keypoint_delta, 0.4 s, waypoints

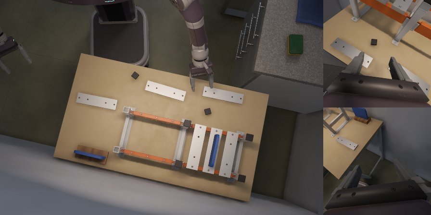R -637 1355 365, 32 70 -63, -89 0 -46, 94. L 183 1410 281, 13 72 -68, -98 0 -18, 72. Base. Camera 1522, 0 99 13, 100 0 0

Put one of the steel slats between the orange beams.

R500500500 L561530457601495490562494574 B500500500
